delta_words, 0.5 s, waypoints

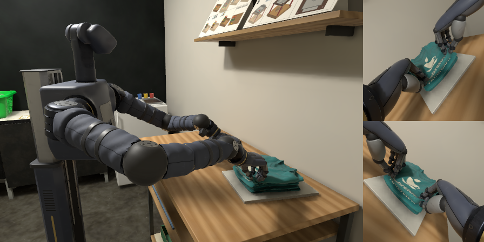R 257 421 778, 22 95 21, 83 -29 48, 0, tips 15 44 123, 23 58 127, 4 61 124, -13 54 122, -28 55 109. L 227 422 908, 26 96 -13, -93 28 24, 0, tips 12 -46 122, 21 -52 126, 6 -57 127, -13 -52 122, -29 -54 110. Base. Camera 1300, 0 26 97, 100 1 0

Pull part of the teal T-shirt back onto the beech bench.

R near 1 tipaway 0 open 31t500480501i498512498m500509501r500516500l500517500 L up 1 tipaway 0 open 31t502522502i500482499m499487498r501482500l501481499 B500500500
